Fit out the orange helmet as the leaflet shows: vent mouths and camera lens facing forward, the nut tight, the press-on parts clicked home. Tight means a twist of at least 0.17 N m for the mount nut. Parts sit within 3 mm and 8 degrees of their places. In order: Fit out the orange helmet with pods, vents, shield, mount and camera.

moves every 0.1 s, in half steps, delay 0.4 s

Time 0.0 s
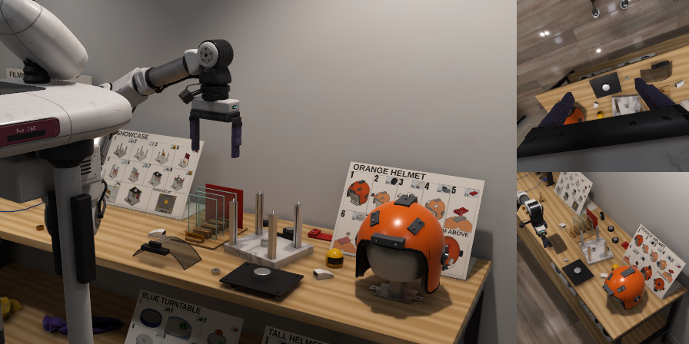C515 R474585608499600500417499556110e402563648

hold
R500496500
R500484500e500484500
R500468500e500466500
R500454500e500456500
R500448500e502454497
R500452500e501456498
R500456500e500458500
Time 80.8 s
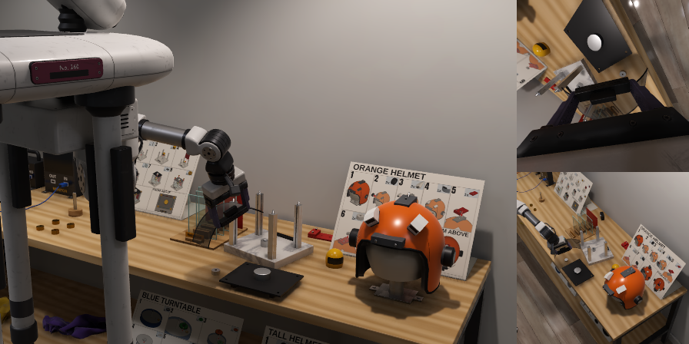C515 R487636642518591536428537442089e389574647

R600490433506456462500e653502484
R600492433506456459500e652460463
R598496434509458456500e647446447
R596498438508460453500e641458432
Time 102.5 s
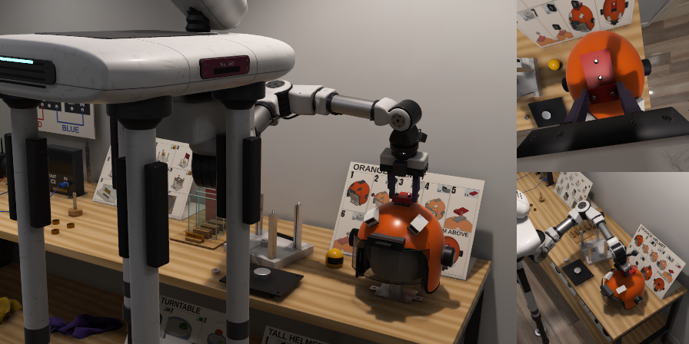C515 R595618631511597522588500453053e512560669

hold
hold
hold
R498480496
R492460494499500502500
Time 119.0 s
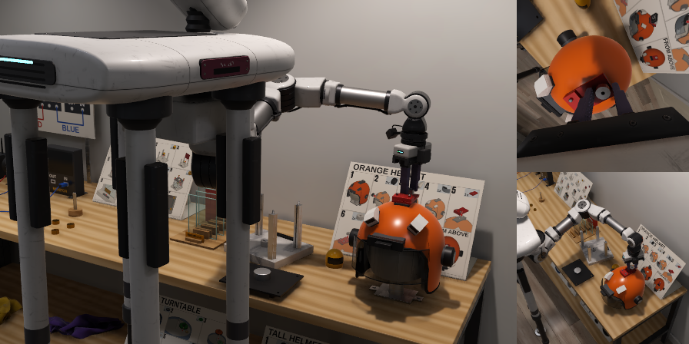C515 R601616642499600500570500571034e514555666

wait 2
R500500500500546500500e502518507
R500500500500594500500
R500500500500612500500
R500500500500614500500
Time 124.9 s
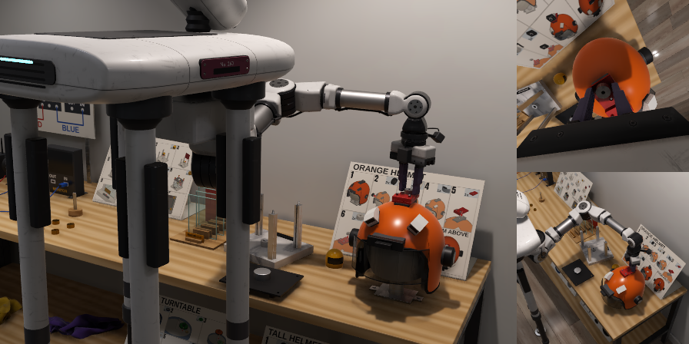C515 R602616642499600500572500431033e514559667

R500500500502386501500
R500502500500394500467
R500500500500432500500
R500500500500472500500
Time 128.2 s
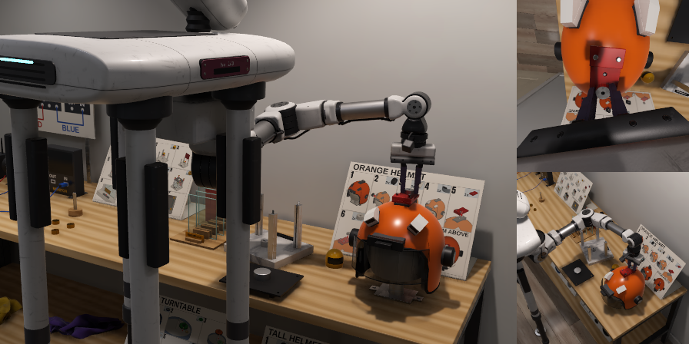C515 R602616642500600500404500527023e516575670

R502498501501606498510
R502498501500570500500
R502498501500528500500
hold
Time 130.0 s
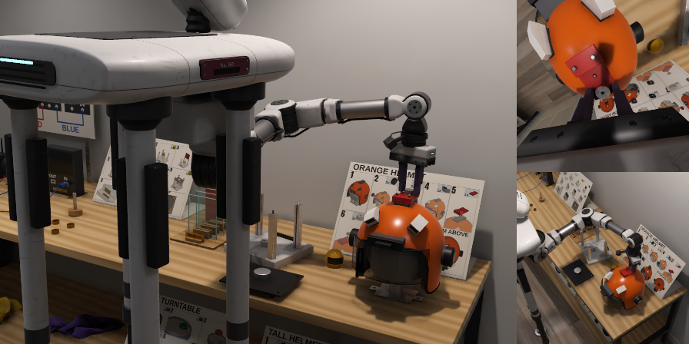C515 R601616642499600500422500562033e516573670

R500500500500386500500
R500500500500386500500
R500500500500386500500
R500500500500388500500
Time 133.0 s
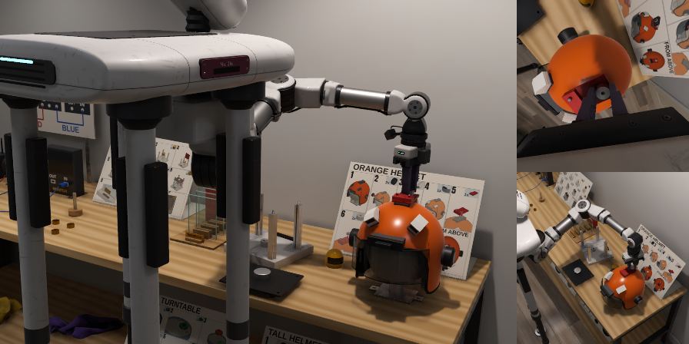C515 R601617642500600500571500571024e514556666

R498498499500614500500
R498498499500614500500
R498498499500614500500
R498498499500614500500e504526505
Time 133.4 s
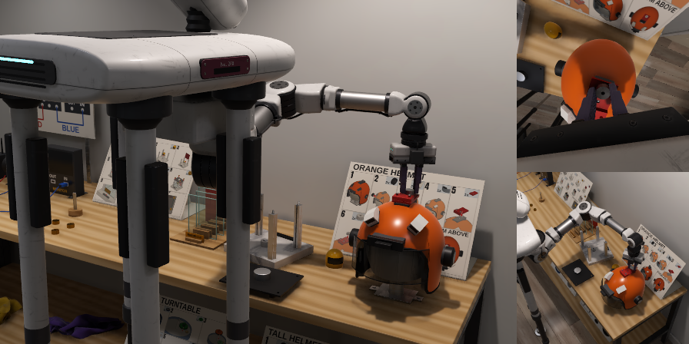C515 R602617643499600500600501496024e514560668

R498498499500614500500
R498498499500614500500
R497498500500614500500
R497498500500614500500
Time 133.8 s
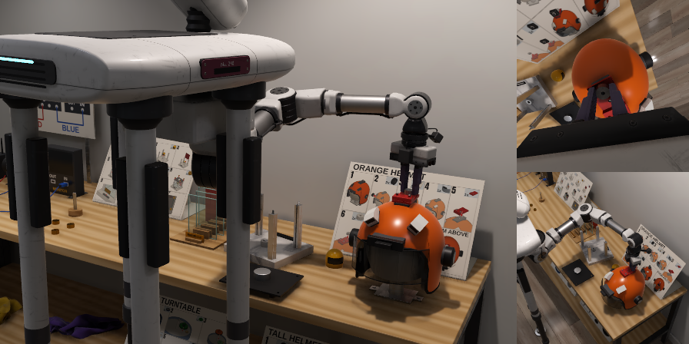C515 R602617642499600500564501423024e515565669

R497498500500614500500
R497498500500614500500
R497498500500614500500
R499498502500614500500
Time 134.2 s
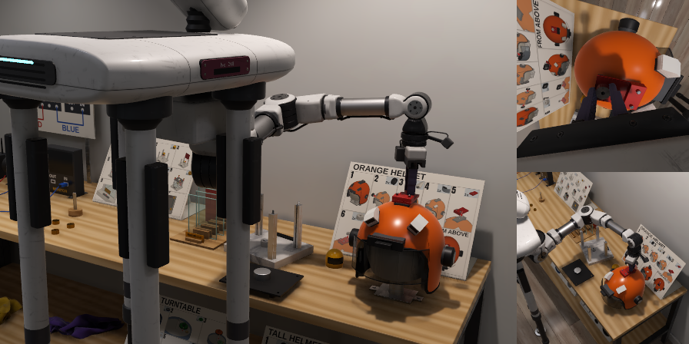C515 R602617642500600500485500401024e516569670

R499498502500614500500
R499498502500614500500e504516501
R499498502500614500500
R499498502500614500500e501492498
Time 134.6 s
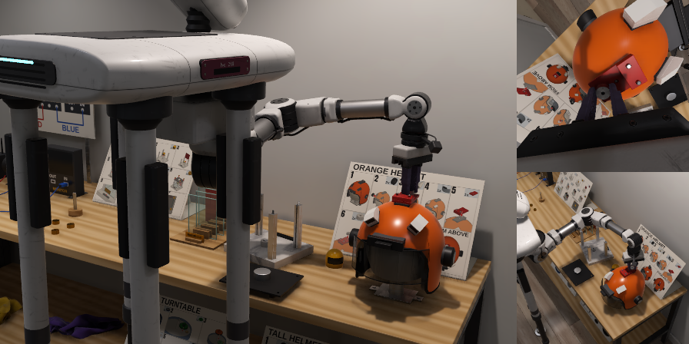C515 R602617642500600500416500446024e516572670

R499498502500614500500e496482499
R500498503500614500500
R500498503500614500500
R500498503500612500500
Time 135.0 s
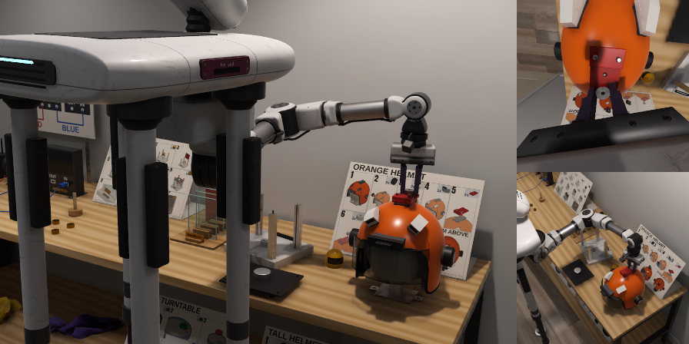C515 R602617642500600500404500527024e516575670

R502498501501606498510
R502498501501570498509
R502498501500528500500
R502498501500506500500
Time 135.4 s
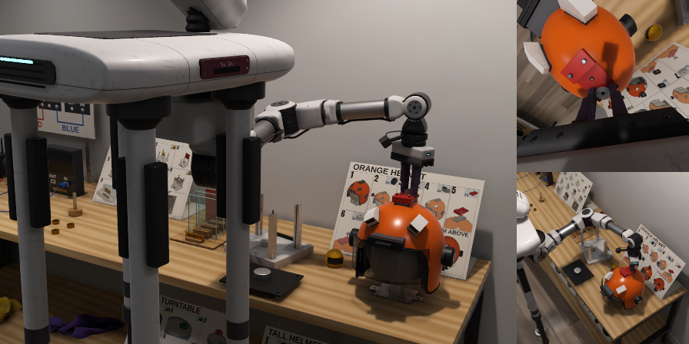C515 R601617642499600500456500590024e516574670

hold
hold
hold
hold
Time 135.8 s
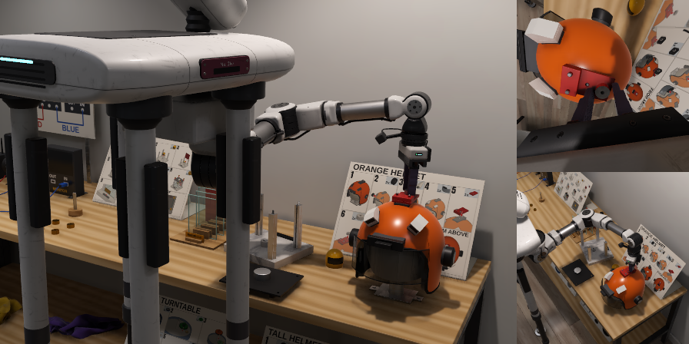C515 R602616643499600500496500600034e517575670

R500500500500452500500
R500500500500406500500
R500500500500388500500
R498500499500386500500
R498500499500386500500
R500500500500386500500
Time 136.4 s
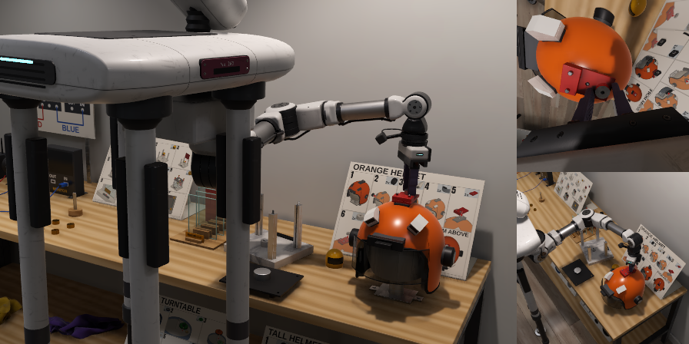C515 R602617642499600500484500599033e517575670

R500500500500386500500
R500500500500386500500
R500500500500388500500
R500500500500386500500
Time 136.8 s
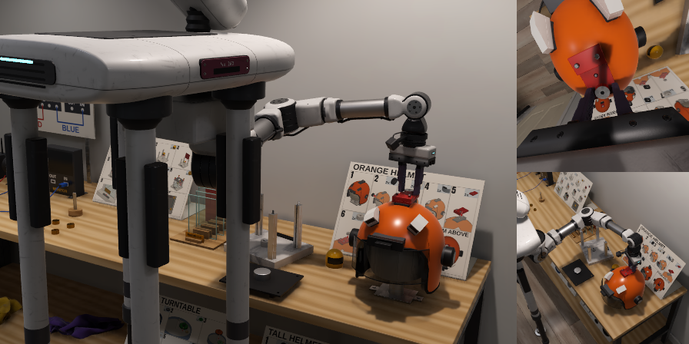C515 R601617642499600500416499554033e516572670

R500500500500386500500
R500500500500386500500e500488497
R500500500500386500500
R500500500500386500500
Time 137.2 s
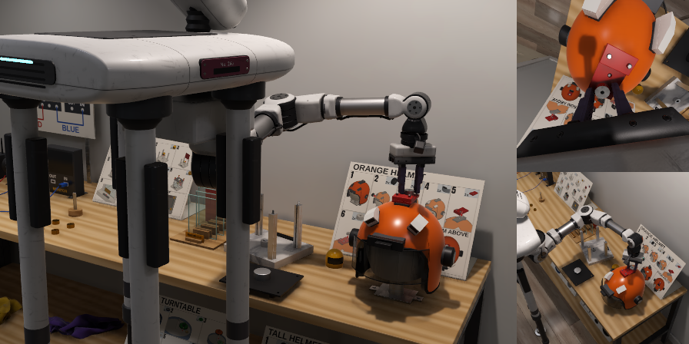C515 R601617642499600500404499473033e515569670

R500500500501386498500
R500500500501386498500
R500498500500388500500
R500500500500386500500
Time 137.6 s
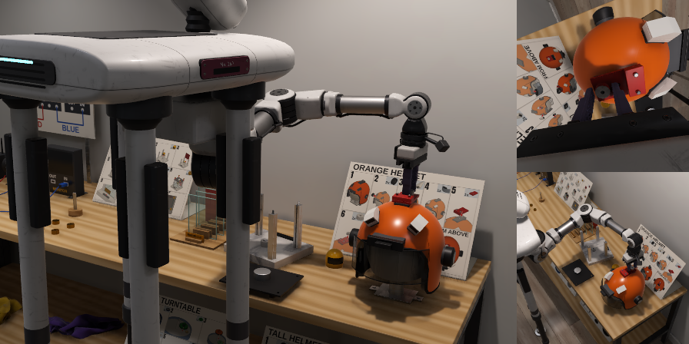C515 R601617642499600500456500410033e515565669

R500500500500386500500
R500500500500386500500e499486494
R500498500500386500500e502504501
R500500500500386500500
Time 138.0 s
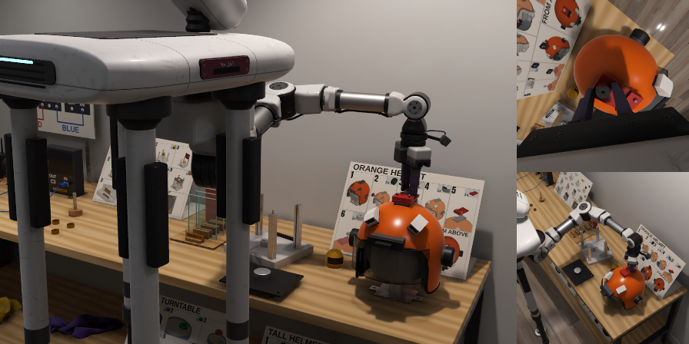C515 R601617642500600500538500407033e514561668

R500502500500386500500e500500500
R500500500500386500500e502506501
R500500500500388500500
R500500500500394500467
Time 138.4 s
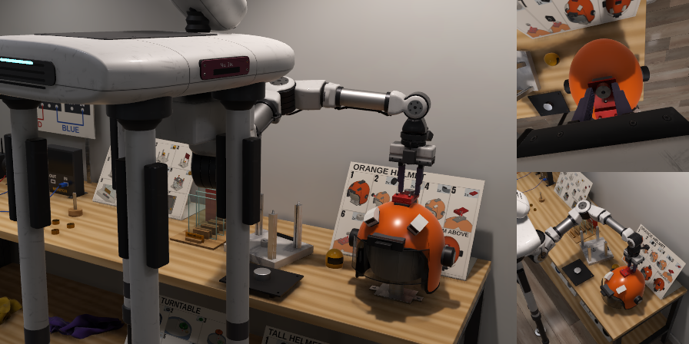C515 R601617642499600500594501467033e514558667

R500500500500430500500
R500498500500472500500
hold
hold
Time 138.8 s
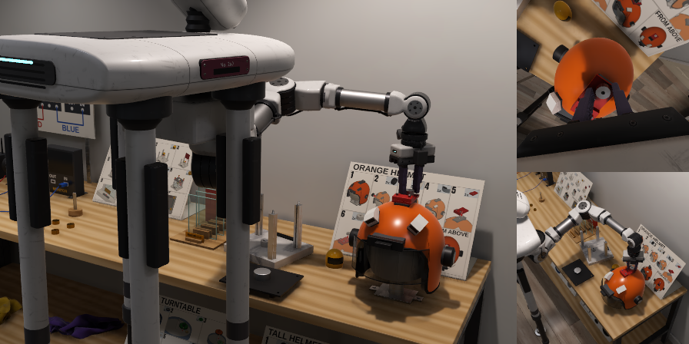C515 R602617642499600500588500548033e514557667

R500500500500500500500
hold
hold
hold
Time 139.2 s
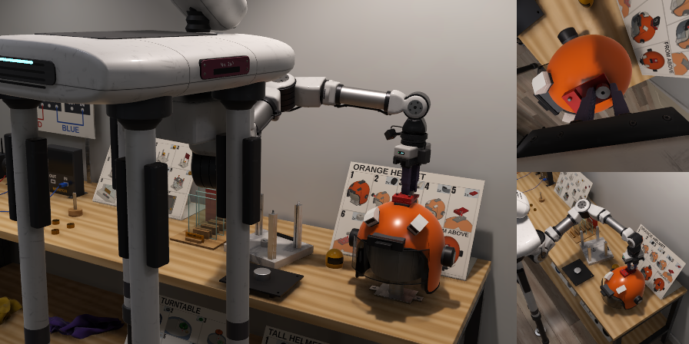C515 R602617642500600500568500573024e514555666

R500500500500546500500
R500500500500594500500
R500500500500614500500e504532511
R500500500500614500500
R500500500500614500500
R498500499500614500500
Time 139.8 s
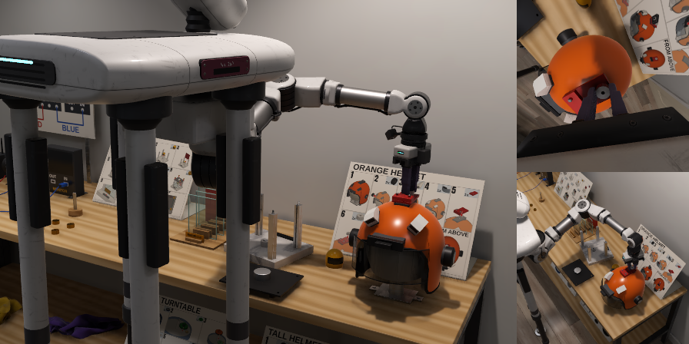C515 R602617642500600500571500571023e514556666

R498500499500616500500
R498500499499616502500
R498500499499614502500
R498500499500614500500
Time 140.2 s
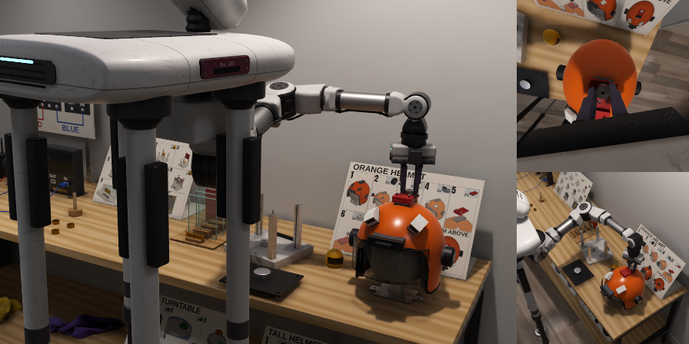C515 R602617643500600500599500485023e514562668

R498500499500614500500
R497500500500614500500
R497500500500616500500e502522504
R497500500499616502500
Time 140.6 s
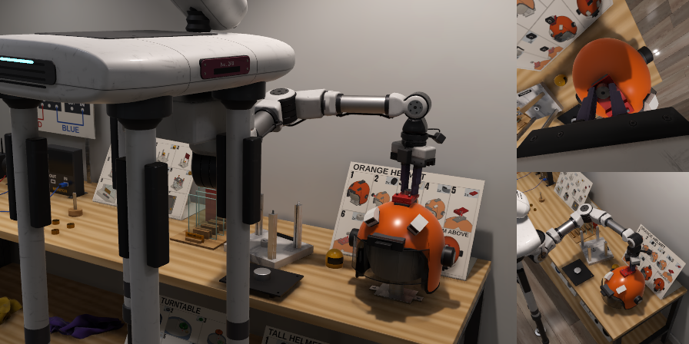C515 R602617642500600500554500416023e515566669

R497500500500614503500
R497500500500614500500
R499500502500614500500
R499500502500614500500
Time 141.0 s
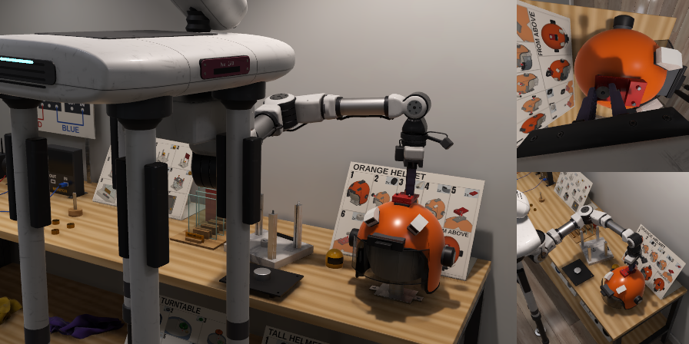C515 R602617642500600500483500401023e515570670

R499500502502614501500
R499500502502616501500
R499500502500616500500
R499500502500608500500e498486499
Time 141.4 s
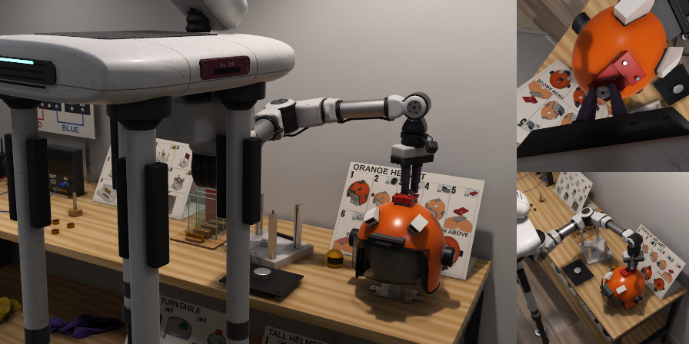C515 R602617642500600500415500448023e516573670

R499500502500568500500
R500500500500528500500
hold
hold
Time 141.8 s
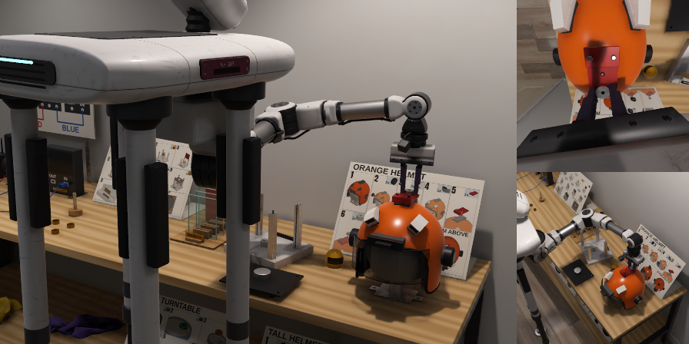C515 R602617642500600500408500539023e516575670

hold
hold
hold
hold
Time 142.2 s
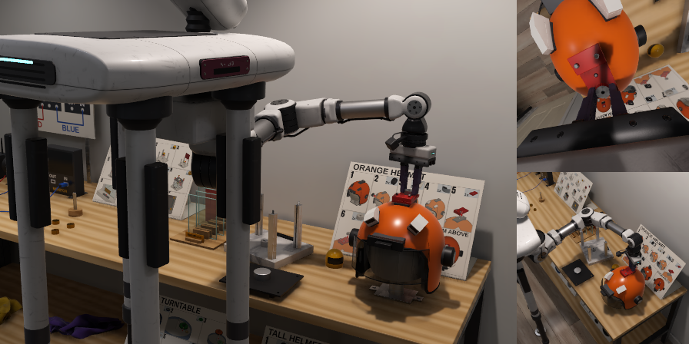C515 R602617642500600500423500564023e516573670

hold
hold
R500500500500502500521
hold
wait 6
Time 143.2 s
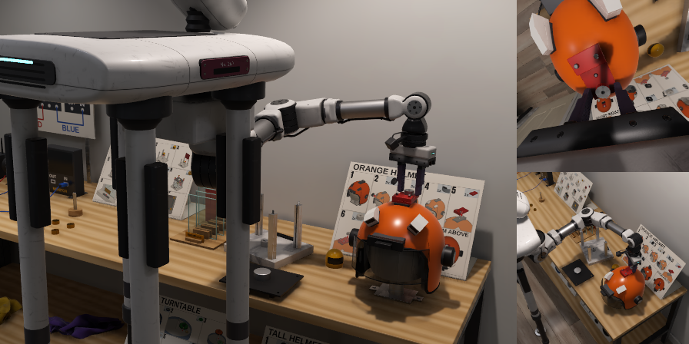C515 R602617642500600500424500565044e516573670

R500478500
R498458503500496500500
R487454517500478500500
R472468536498458499500
R458490558497442498500
R445512574497432498534
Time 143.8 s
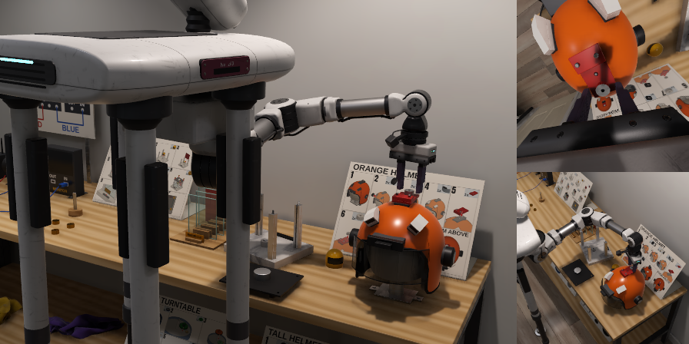C515 R602614642500600500424500565044e516572670

R438526581498426499500
R435530584498426499500
R434532586497426498500
R433534590497426498500
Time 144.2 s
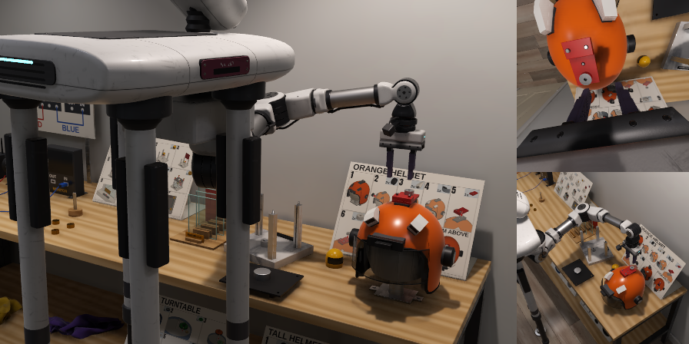C515 R595609652501600499407502536044e509569672

R432536589500426497500
R432538589500426497500
R429540589501428496500
R428540591501428496500
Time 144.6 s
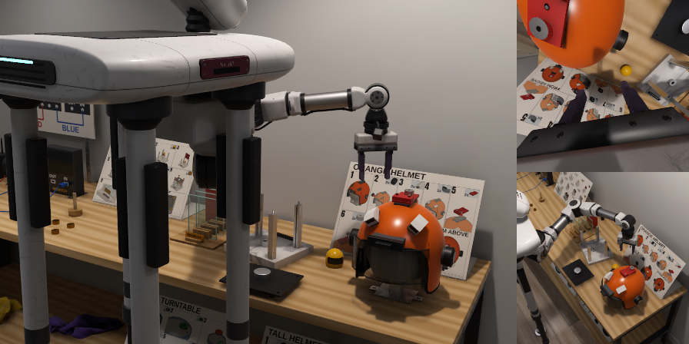C515 R581615670504600498402503481070e491571677

R429540589499426494500
R429540589500426493500
R424540588500428493500
R423540587499428492500
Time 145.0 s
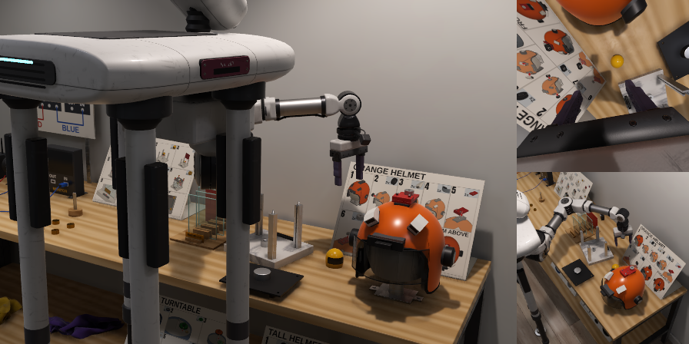C515 R566624690507600501426506433078e474574679

R425542584499428492500
R425544584500428490500
R423542580499430489500e448536485
R421542576497432488500
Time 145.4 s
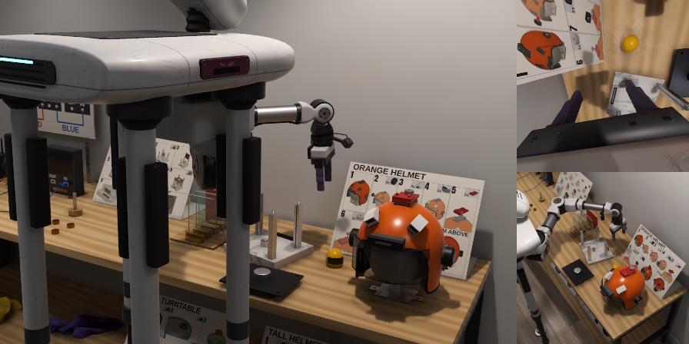C515 R551632709510599505473508404078e460578678

R429538566499438489500
R437536555497446490500
R450526542496456492500
R460520532498466493500
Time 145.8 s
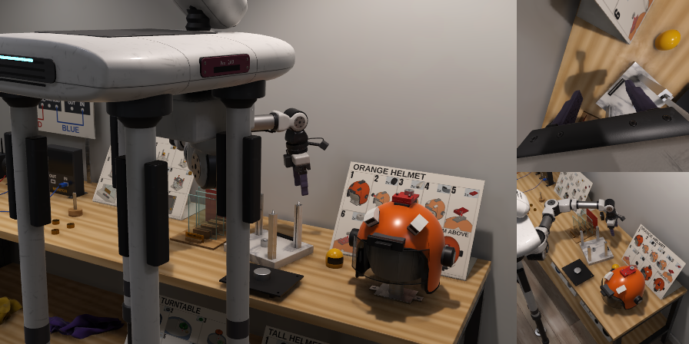C515 R535641726514599510526506404078e449585675

R478510519500482497500
R494504505
hold
R500500500500500500500
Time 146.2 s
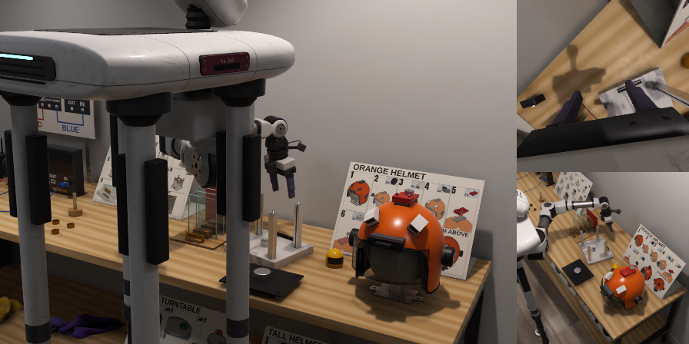C515 R522648738516598513560500420078e442590673

B500501500
B501506500
B504514500
B507523500
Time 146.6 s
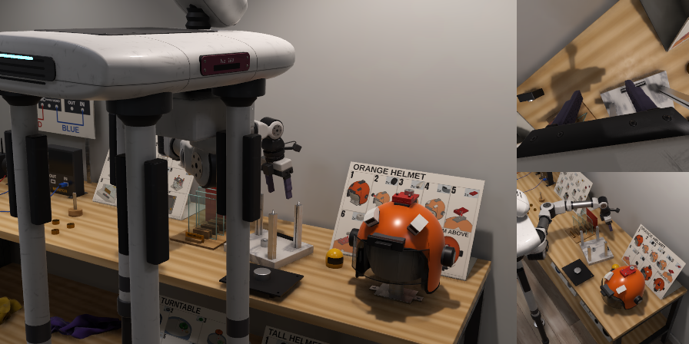C515 R520649739516598514564500423078e441591672

B509530500
B510534499
B510533499
B509528500
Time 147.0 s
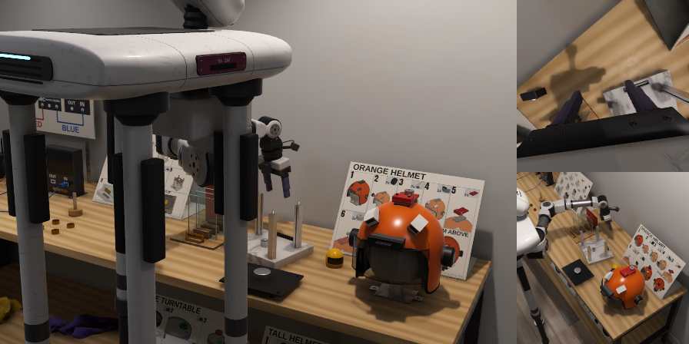C515 R519649741516598514564500423078e439591674

B506520500
B503511500
hold
hold
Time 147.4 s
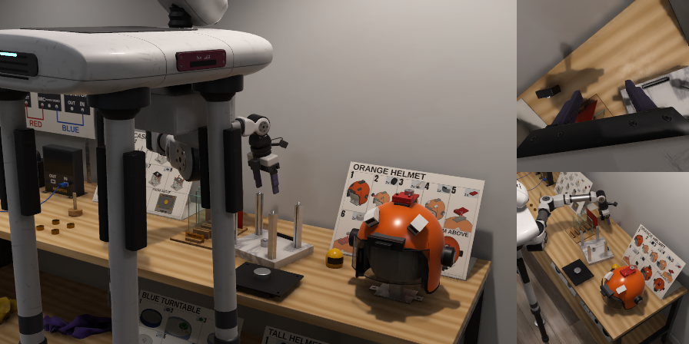C515 R509649753517598513564500423078e431591685

hold
hold
hold
R489506511501500498500
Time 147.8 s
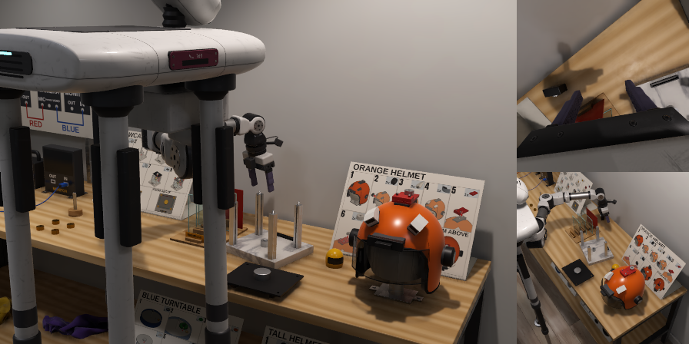C515 R506649757517598513564500423078e427591690

R476512527504500495500
R465520539505500494500
R457524545506500492500
R449528557507500490500
